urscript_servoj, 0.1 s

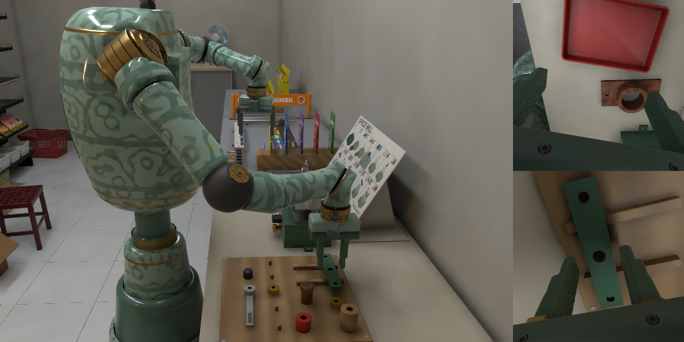R joints 42 32 -57 80 80 -100 -21, 461 -231 867, 0 0 -100, -100 0 0, 42. L joints 62 79 -76 132 105 -98 -21, 308 332 1040, 0 0 -100, 97 -26 0, 98. Torso joints 453. Base. Camera 242 -1132 1431, 4 94 -34, 100 -4 0
servoj([0.7250, 0.5623, -0.9936, 1.3999, 1.4005, -1.7521, -0.3705]) # right
rq_move(158) # right
servoj([1.0901, 1.3838, -1.3297, 2.3084, 1.8349, -1.7180, -0.3719]) # left
rq_move(27) # left
set_torso([0.453])
set_base([0.000, 0.000, 0.0000])

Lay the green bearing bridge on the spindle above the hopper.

servoj([0.7080, 0.5434, -0.9970, 1.3561, 1.3595, -1.7014, -0.4086]) # right
servoj([1.0903, 1.3839, -1.3297, 2.3093, 1.8350, -1.7183, -0.3712]) # left
set_base([0.000, 0.000, -0.0001])
